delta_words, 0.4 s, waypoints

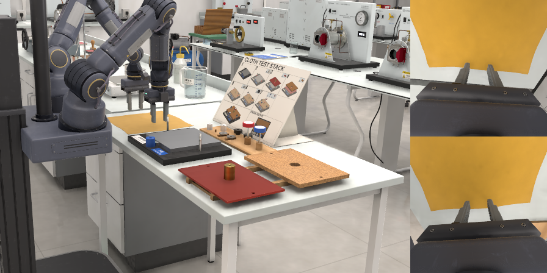R -165 553 2096, 0 100 0, 86 0 51, 40. L -284 553 2292, 0 100 0, -86 0 -52, 40. Base. Camera 593, 1 28 96, 100 -2 0

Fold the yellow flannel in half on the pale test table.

R right 2 down 28 near 2 ccw 1 L down 28 near 2 tipaway 0 B500500500
